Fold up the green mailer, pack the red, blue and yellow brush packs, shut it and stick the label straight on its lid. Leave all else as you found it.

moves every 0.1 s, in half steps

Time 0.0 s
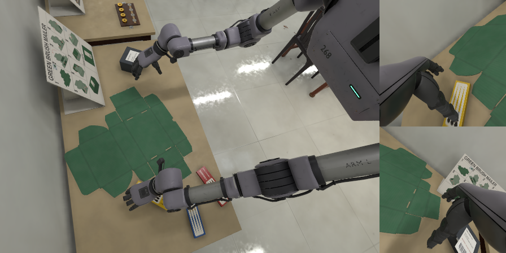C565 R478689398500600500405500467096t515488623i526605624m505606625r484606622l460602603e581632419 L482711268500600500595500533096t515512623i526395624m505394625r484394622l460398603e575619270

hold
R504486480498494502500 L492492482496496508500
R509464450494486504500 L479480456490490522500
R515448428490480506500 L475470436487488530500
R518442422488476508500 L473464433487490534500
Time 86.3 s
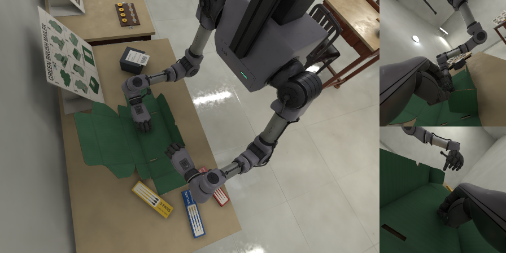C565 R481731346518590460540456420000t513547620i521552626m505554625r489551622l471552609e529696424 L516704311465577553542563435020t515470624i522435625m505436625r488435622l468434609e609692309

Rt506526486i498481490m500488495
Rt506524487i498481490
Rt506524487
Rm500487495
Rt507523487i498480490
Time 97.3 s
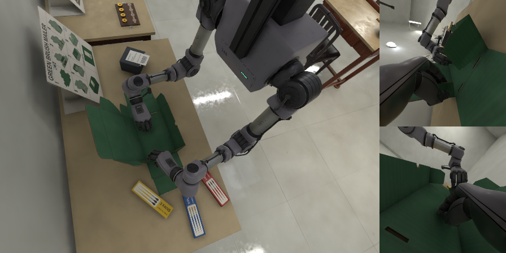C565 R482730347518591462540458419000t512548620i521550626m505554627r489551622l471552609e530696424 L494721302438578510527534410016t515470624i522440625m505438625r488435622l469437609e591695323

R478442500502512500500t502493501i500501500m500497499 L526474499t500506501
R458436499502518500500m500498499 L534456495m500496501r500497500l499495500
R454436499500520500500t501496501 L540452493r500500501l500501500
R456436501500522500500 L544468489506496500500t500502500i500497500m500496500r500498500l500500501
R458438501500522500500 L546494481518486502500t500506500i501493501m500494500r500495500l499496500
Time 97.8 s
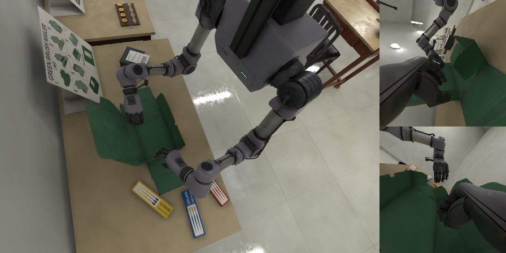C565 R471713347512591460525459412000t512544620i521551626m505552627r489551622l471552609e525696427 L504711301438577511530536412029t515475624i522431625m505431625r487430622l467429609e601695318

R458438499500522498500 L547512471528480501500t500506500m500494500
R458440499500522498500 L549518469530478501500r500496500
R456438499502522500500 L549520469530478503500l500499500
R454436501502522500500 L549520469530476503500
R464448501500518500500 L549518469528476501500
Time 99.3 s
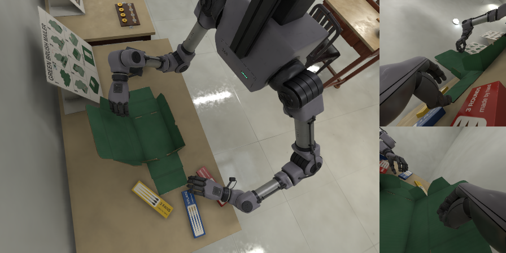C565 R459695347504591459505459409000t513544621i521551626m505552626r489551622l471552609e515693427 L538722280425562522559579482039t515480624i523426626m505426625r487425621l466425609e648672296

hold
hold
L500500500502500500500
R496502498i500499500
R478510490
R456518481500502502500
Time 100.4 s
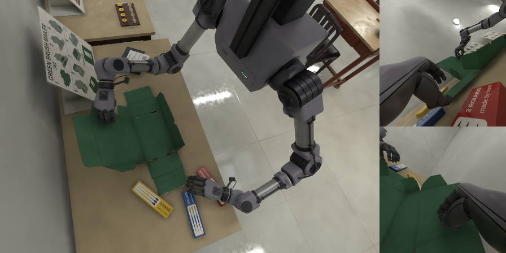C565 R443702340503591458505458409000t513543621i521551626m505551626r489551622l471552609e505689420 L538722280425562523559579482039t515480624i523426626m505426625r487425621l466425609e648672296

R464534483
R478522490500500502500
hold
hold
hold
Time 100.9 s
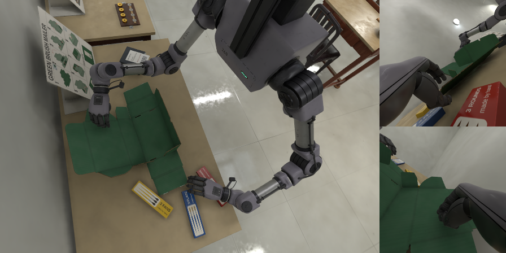C565 R438707338502591458505458409000t513543621i521551626m505551626r489551622l471552609e502687418 L538722280425562523559579482039t515480624i523426626m505426625r487425621l466425609e648672296

Rm500498499
hold
hold
Ri500498500 L478504506
L458508513
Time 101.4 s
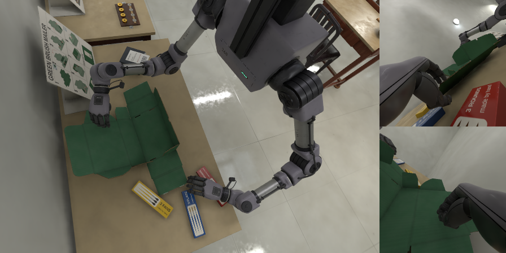C565 R438707338502591458505458409000t513543621i521552626m505551626r489551622l471552609e503687418 L537723280425562523559579482039t515480624i523426626m505426625r487425621l466425609e647674297

L444510517
R500496502 L446510515
R520482508 L448510513498500500500
R540464515 L452510513
R552456521498500500500 L470506511
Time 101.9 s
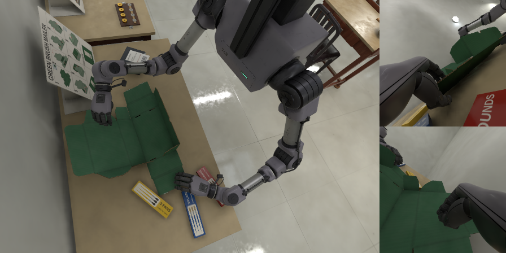C565 R442703340502591458505458409000t513542622i521550626m505551626r489551622l471552609e505689419 L523725284424561523559579482039t515480624i523426626m505426625r487425621l466425609e635684305

R554460523498498500500
R566486515500490498500
R576514509500484498500 L502502498
R582534504500480498500
R586544502500476500500 L500500500
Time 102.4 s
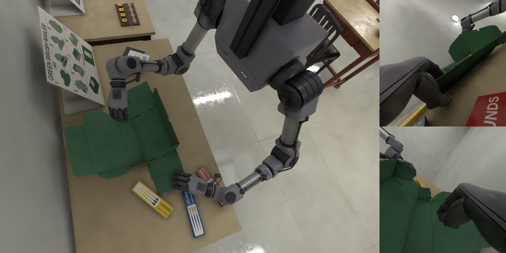C565 R460702343506591458513458410000t513542622i521550626m505551626r489551622l471552609e517694423 L521726284425562523559579482039t515480624i523426626m505426625r487425621l466425609e634685306

R590548502500474500500
R586548502500476498500
R570548503500482498500i500501500
R548550501500486500500t500500499
R524552500
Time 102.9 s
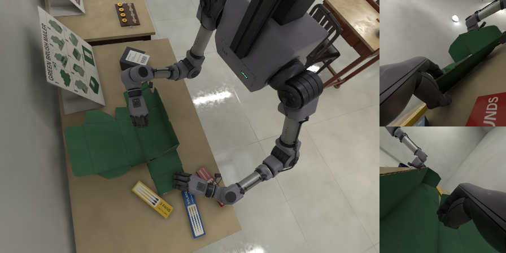C565 R479714344513591460529458414000t513542622i521550625m505551626r489551622l471552609e531696422 L522726284425562523559579482039t515480624i523426626m505426625r487425621l466425609e634685305

R508554500i500501500
R500554500
R498550502t500501500
R500532500
Rt501506499i500498500m500497499
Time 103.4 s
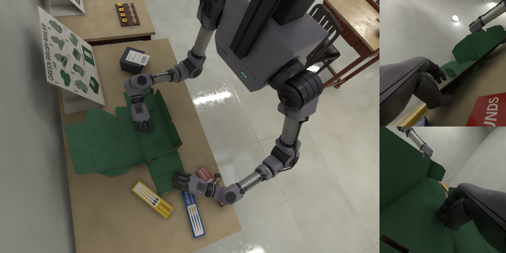C565 R480727344514591460530458415000t512541621i521549625m505550626r489551622l471552609e533697422 L521726284424562522559579482039t515480624i523426626m505426625r487425621l466425609e634685306

Rt504519493i499491496m500494496
Rt506530485i499484491m500490494
Rt506529485i499483491
hold
L498500500
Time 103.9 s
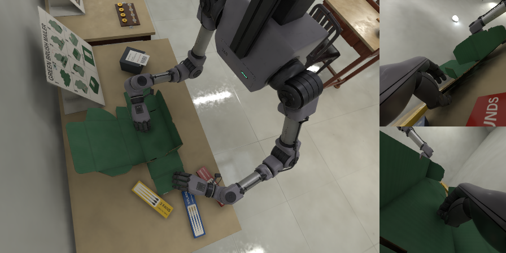C565 R480727344514591460530458414000t512548620i521548624m505553626r489551622l471552609e533697422 L521726284424562523559579482039t515480624i523426626m505426625r487425621l466425609e634685306

Rt506523487i499485493m500489494 L496500498
Rt505515492i499490495m500491495
Rt503507496i500494498m500494497
Rt502499500i500499500m500496499
Rt501495501i500501500m500498499
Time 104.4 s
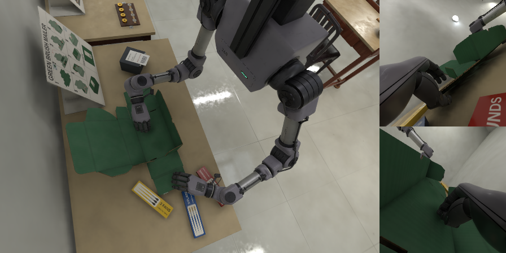C565 R481727344514591460530458414000t512546621i521551626m505552626r489551622l471552609e533697422 L521726284425562523559579482039t515480624i523426626m505426625r487425621l466425609e634685306

R500508502
R500524502500500498500
R500532502i500500501
R498526500
R500514502t501502500i500496499m500497499 L500498500
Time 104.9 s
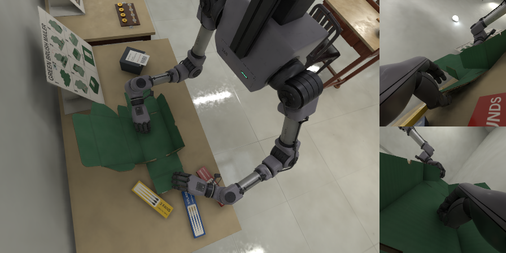C565 R480731344515590459530457415000t513545620i521552626m505553626r489551622l471552609e533696423 L521726284424562522559579482040t515481624i523426626m505426625r487425621l466425609e634685306

R500514502t503514494i499488495m500493497
Rt505526487i499481491m500489495 Lt501500500
Rt506527486i499481491
Rm500489495
R500514502 L496484508
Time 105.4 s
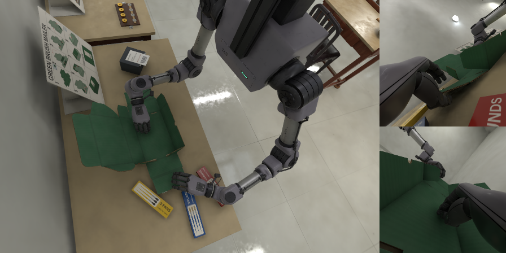C565 R480731344514590459530457415000t512549620i521549625m505553626r489551622l471552609e533697423 L521726284424562523559579482040t515481624i523426626m505426625r487425621l466425609e634685305

R500518500m500487494 L488454520500502498500
Rt507525487i499482491 L481430534500502494500
R500520502 L477420542498502490500
Rt506522488i499484492m500488495 L475422548498500490500
Rt505514492i499488495m500491497 L473430557498500490500t500499500
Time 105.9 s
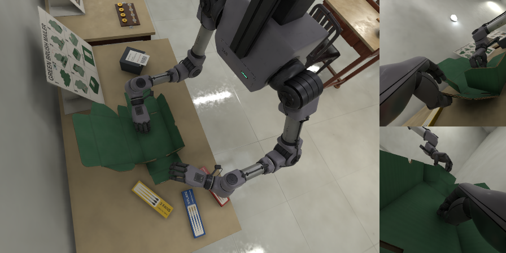C565 R480731344514590459530456415000t512550620i521550625m505554625r489551622l471552609e533696423 L516710293429566523563575480041t515482625i523426626m505426625r487425621l466425609e637685310

Rt503506496i499493497m500493498 L469440567498500490500t500498500
Rt502498500i500498500m500496500 L467454573498500492500
Rt501494501i500500501m500498501 L467468573498498496500t500497500
R502520500504500500500t503505497i499493497m500495499 L467480573
Rt504518491i499485493m500491497 L473490561t502494500r500501500
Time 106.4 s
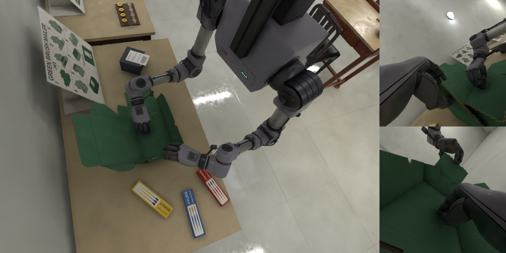C565 R480731344514590459530456415000t512546620i521551626m505553625r489551622l471552609e533697423 L509699311433571521568571479044t512485625i523426626m505426625r487424622l466425609e623695338

R500520502t506526486i498481490m500489495 L483494538
L492496518t506490499r500502500
Rt507525487m500488496 L496498506t507488499
Rm500488495 L504500488t508486499
Rt507524487m500487495 L517502460t509485499r500503499
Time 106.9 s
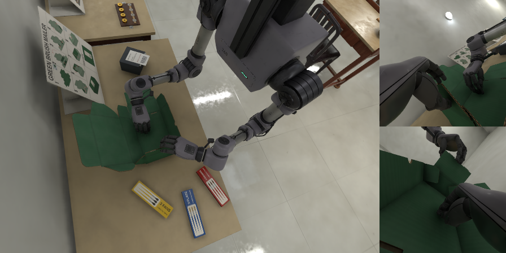C565 R480731344514590459530456415000t512550620i521550625m505554625r489551622l471552609e532697423 L507699316433571521567571478046t511487625i523426626m505426625r487424622l466425609e618695346

L529504429t509484498
L540504407502500502500t507485498r500504499
L544498397504500506500t505488498
Rt506517491i499486494m500489496 L546488395504498506500t503492498
Rt504510495i499490496m500492497 L546492407502502506500t498503501r500499500
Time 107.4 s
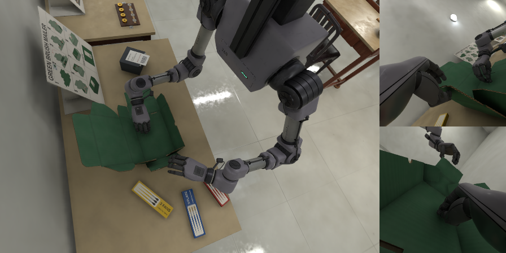C565 R480731344514590459530456415000t512550620i521550625m505554625r489551622l471552609e533697423 L516698293431568523565573479030t520471623i523426626m505426625r487427621l466425609e640682305

Rt503502499i500495499m500494499 L547512429502514506500t496509502
Rt502493501i500500501m500497500 L549528439504522506500t496509502
L555538441504528508500
Rt503503499i499494498m500495500 L561548439504534510500
Rt504516493i499487494m500491497 L545536457504526508500t499501500
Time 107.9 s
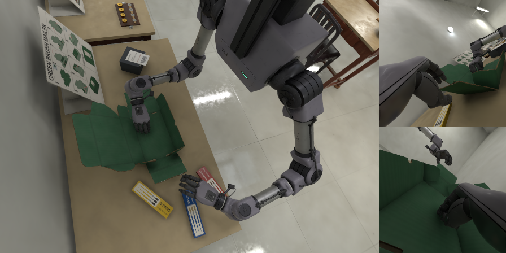C565 R480731344514590459530456415000t512546620i521550626m505553625r489551622l471552609e533697423 L530705276432563537556577469039t516480625i523426626m505426625r487426621l466425609e641669286

Rt506526486i499482490m500488495 L522518482504514504500
Rt506526486
Ri499482491
Rt507524487
Rm500487495
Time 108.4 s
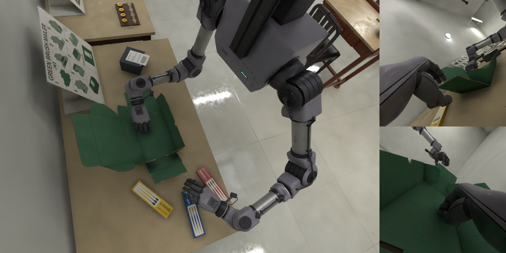C565 R480731344514590459530456415000t512550620i521550625m505554625r489551622l471552609e533697423 L533707274433562542552579467040t515481625i523426626m505426625r487426621l466425609e638670285

L502498494
L505488472
Rt506519490i499485493m500489496 L509478450
Rt504511494i499489495m500491497 L509474440
Rt503503498i500494498m500494499 L507478448
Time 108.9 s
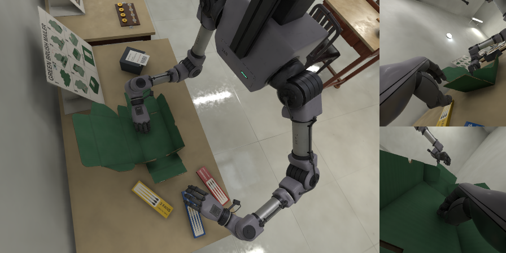C565 R480731344514590459530456415000t512550620i521550625m505554625r489551622l471552609e533697423 L534703265434562542552579467040t515481625i523426626m505426625r487426621l466425609e636667281

Rt502495501i500499500m500497500 L503488470
Rt502494501i500501500 L502496490
Rt502496501i500499499
Rt503510496i499491496m500493498
R502520500t505522489i499484492m500489496
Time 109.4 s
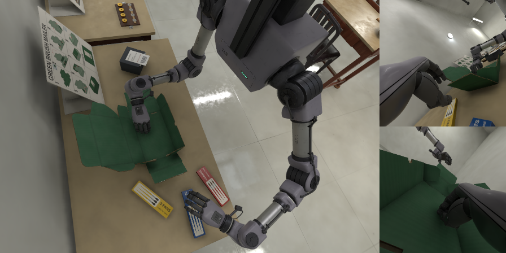C565 R480731344514590459530456415000t512547620i521551625m505553625r489551622l471552609e533697423 L534702261434562542552579467040t515481625i523426626m505426625r487426621l466425609e635666279

R500518496t506526486i498481491m500488495 B499499499
R498518492t506524487 B497498498
R496520486504498500500 B494497497
R496520480t507524488m500487495 B492496495
R495520474502498500500t507524487 B490496494
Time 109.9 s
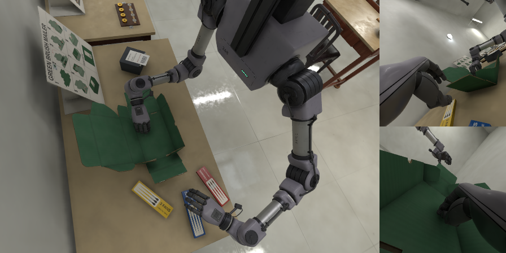C565 R480731344514590459530457415000t512550620i521550625m505554625r489551622l471552609e533696422 L534702264434562543552579467040t515481625i523426626m505426625r487426621l466425609e635666281

R493520470502498500500 B489495493
R493520466504498500500t506519489i499484493m500489496 B488494493
R493520462504496500500t504511494i499489496m500492498 B487493492
R491520460t503503498i499494498m500494499 B486493491
R491520460504496500500t502495501i500499500m500497501 B486493491
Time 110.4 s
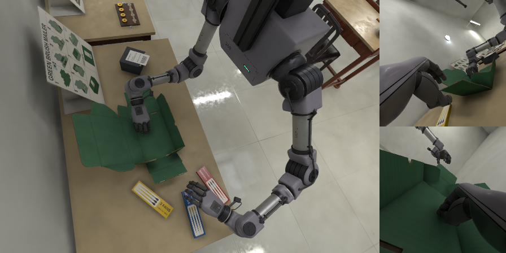C565 R480731344514590459530456415000t512549620i521550626m505554625r489551622l471552609e533694421 L534702271435562545551579465040t515481625i523426626m505426625r487426621l466425609e635666286

R491520458t501493501i500501500m500497501 B485493491
R491520460504498500500t503503498i500495498m500495499 B486493491
R493520462502498500500t504516492i499487494m500492497 B486493492
R493520468504496500500t506526486i499482491m500489495 B488494493
R493520472 B489494493
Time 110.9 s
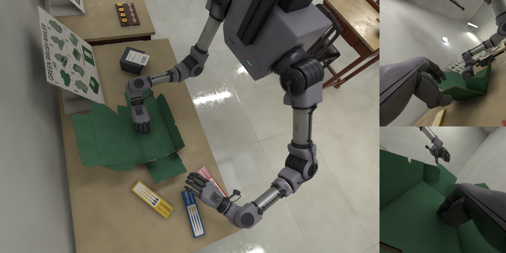C565 R480731344514590459530456415000t512549619i521550625m505553625r489551622l471552609e533691421 L535702280437562547550579464040t515481625i523426626m505426625r487426621l466425609e636666291

R495520474504498498500m500488495 B490495493
R496520482t507524487i499482491 B492496495
R498518488 B494497496
R500518494m500487495 B496498498
R500520498
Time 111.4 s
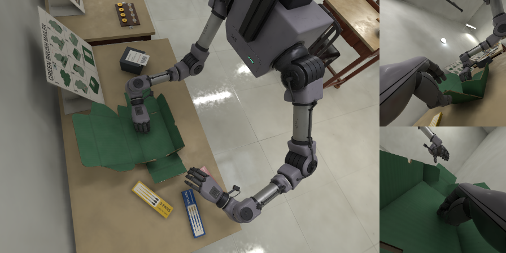C565 R480731344514590459529456415000t512550620i521549625m505554626r489551622l471552609e533688421 L535702284437562548549579463040t515481625i523426626m505426625r487426621l466425609e637666294

R502520502t505517490i499486494m500489496
Rt504509495i499491497m500492498
Rt503501498i500496499m500495499
R502520502504500500500t502493501i500501500m500497500
Rt501494501i500501500m500498501
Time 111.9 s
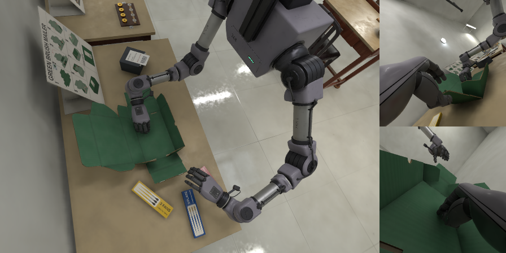C565 R480731344514590459530456415000t512546620i521549625m505554625r489551622l471552609e533688421 L535702284437562548549579463040t515481625i523426626m505426625r487426621l466425609e637666294

Rt502500500i500499499m500497500
R502522504t504514495i499491496m500493498
Rt506525488i499485492m500489496
Rt507527486i499484491m500488495
R502522504504500500500t507525487i499485492
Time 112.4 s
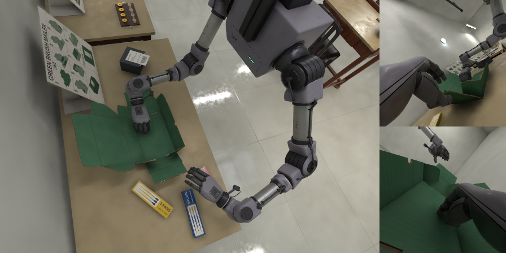C565 R480731344514590459530456415000t511549620i521548625m505554625r489551622l471552609e533688421 L535702284437562548549579463040t515481625i523426626m505426625r487426621l466425609e637666294

Rt507524487 L498518490500498502500
L489556472502492504500
Rt508524487i499483491m500487494 L481582464504490506500
L477584474504496506500
L474568495502508504500
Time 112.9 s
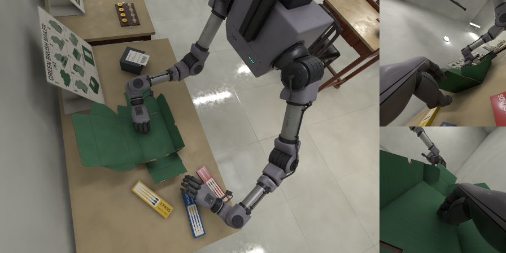C565 R480731344514590459530456415000t512550620i521549625m505554626r489551622l471552609e533688421 L531717278433557547547582467040t515481625i523426626m505426625r487426621l466425609e624674298

Rt506517491i499487494m500489496 L468550519500524502500
Rt504510495i499491497m500492498 L469524537498532498500t500502500i500498500m500498500r500498500l500498500
Rt503502499i500496499m500494499 L473494543498526496500t500505500i501495500m500495500r500495500l499495500
Rt502493501i500501500m500496500 L477472542496522494500t500501500i500498500m500498500r500498500l500499500
Rm500497500 L477460542490522490500t500503500i500497500m500497500r500496500l499497500
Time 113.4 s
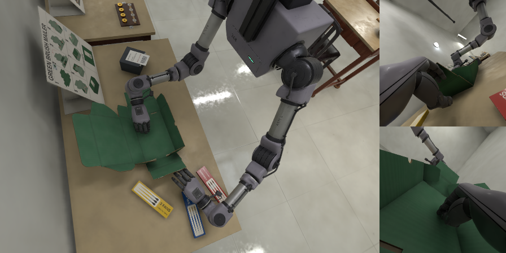C565 R480731344514590459530456415000t511547620i521549625m505554626r489551622l471552609e533688421 L524718288447560560540580455046t515483625i523423626m505423625r486423621l465422609e607677300

Rt503499500i500498499m500496499 L471458545488524490500t500506500i501494500m500494500r499494500l499495500
Rt504513495i499491496m500493498 L469464551488524490500t500509500i501491500m500491500r499491500l498492500
Rt506525488i499485492m500489496 L467470555490520492500t500500499i500500499m500500499r500501500l500501500
Rt507526486i499484491m500488495 L467476553494516496500t500500499i500500499m500499500r500500501l500500501
Ri499485492 L467482549500514500500t500503500i500497500m500497500r500497500l499497500
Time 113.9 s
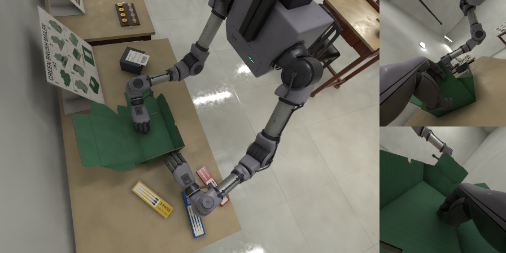C565 R480731344514590459530456415000t511550620i520548624m505554626r489551622l471552609e533688421 L516710302462568563535573442055t515488624i524419625m505418625r486417622l464417610e602680304

Rt507524487 L465488541506510502500t500509500i501490500m500491500r499492500l498492499
Rt508524487m500487494 L465492541506506502500t500511500i501486500m500490500r499490500l498492498
Ri499483491 L469496545500502500500i501487499
L475502546490502494500t500500501i501495500m500501500r500501500l500501500
Rm500486494 L481514544480502488500t500501500i500496499m500499500r500499500l500499500
